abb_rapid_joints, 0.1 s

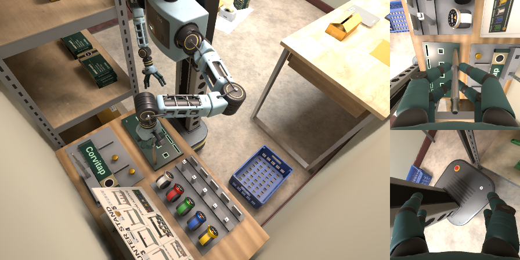R joints -23 52 -62 89 123 -8 5, 63 -168 591, 6 61 -79, 63 -64 -45, 112, tips 19 -66 131, 19 66 131, -19 66 131, -19 -66 131. L joints 48 85 -37 107 90 -102 -157, 405 430 1046, 0 0 -100, 100 5 0, 11, tips 18 14 131, 19 -14 131, -19 -8 128, -19 6 128. Torso joints 725. Base. Camera 589 856 1880, -36 -39 -85, -82 57 9
T_ROB_R: MoveAbsJ [-22.5,52.4,-62.5,88.5,123.3,-8.0,4.6], vmax, fine, tool0;
T_ROB_R: g_MoveTo 111.7;
T_ROB_R: Set_thumb [18.6,-66.0,131.1];
T_ROB_R: Set_index [18.6,65.9,131.1];
T_ROB_R: Set_middle [-18.6,65.9,131.1];
T_ROB_R: Set_ring [-18.6,-65.9,131.1];
T_ROB_L: MoveAbsJ [48.1,84.7,-36.6,107.0,89.8,-102.4,-156.5], vmax, fine, tool0;
T_ROB_L: g_MoveTo 11.4;
T_ROB_L: Set_thumb [18.2,13.8,130.6];
T_ROB_L: Set_index [18.6,-13.8,130.6];
T_ROB_L: Set_middle [-18.6,-7.7,128.2];
T_ROB_L: Set_ring [-18.6,6.2,128.2];
Set_torso [725.4];
Set_base [0.0,0.0,0.0];

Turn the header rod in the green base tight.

T_ROB_R: MoveAbsJ [-22.5,52.4,-62.6,88.6,123.3,-7.9,4.6], vmax, fine, tool0;
T_ROB_R: Set_thumb [18.6,-65.8,131.2];
T_ROB_R: Set_index [18.6,65.7,131.2];
T_ROB_R: Set_middle [-18.6,65.7,131.2];
T_ROB_R: Set_ring [-18.6,-65.7,131.2];
T_ROB_L: MoveAbsJ [48.6,82.2,-36.1,104.4,88.0,-103.4,-123.9], vmax, fine, tool0;
T_ROB_L: g_MoveTo 18.1;
T_ROB_L: Set_thumb [18.2,17.6,130.4];
T_ROB_L: Set_index [18.6,-17.1,130.5];
T_ROB_L: Set_middle [-18.6,-11.1,128.1];
T_ROB_L: Set_ring [-18.6,10.0,128.1];
Set_base [-0.1,0.0,0.0];
